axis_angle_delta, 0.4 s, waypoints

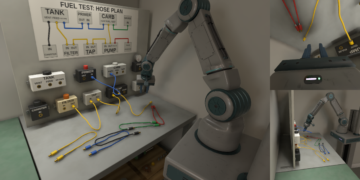R 556 -196 115, 27 -29 -92, 74 67 1, 28. Camera 2 610 509, 57 -73 -37, -78 -63 4

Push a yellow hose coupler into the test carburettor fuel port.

position: -1.7 -5.1 -4.3; rotation: 0.04 0.02 -1.00 29.4
